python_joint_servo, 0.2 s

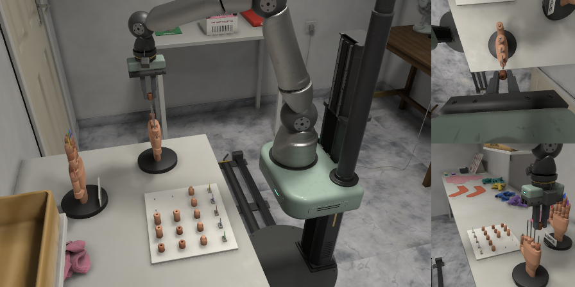R joints 13 13 -7 96 2 71 70, 490 -152 242, 0 0 -100, 100 0 0, 17. Torso joints 417. Camera 561 989 841, -20 -79 -58, -97 24 0
arm.servo_j([0.221, 0.231, -0.127, 1.677, 0.035, 1.239, 1.217])
arm.gripper.move(0.017)
torso.move(0.417)

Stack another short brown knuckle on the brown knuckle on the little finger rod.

arm.servo_j([0.221, 0.239, -0.127, 1.694, 0.036, 1.214, 1.215])
arm.gripper.move(0.011)
